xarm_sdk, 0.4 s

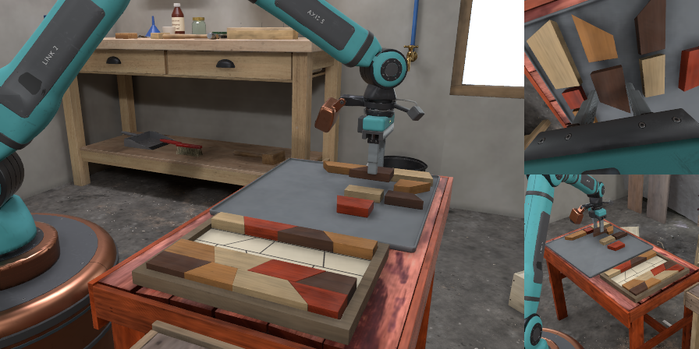R 796 447 620, 0 0 -100, -8 -100 0, 50. Camera 939 -603 926, -36 88 -30, 93 38 -1
arm.set_servo_cartesian([796.0, 447.0, 619.5, -179.8, 0.1, -4.6])
arm.set_gripper_position(387)

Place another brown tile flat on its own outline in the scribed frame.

arm.set_servo_cartesian([756.1, 369.6, 646.0, -180.0, 0.0, -39.6])
arm.set_gripper_position(309)
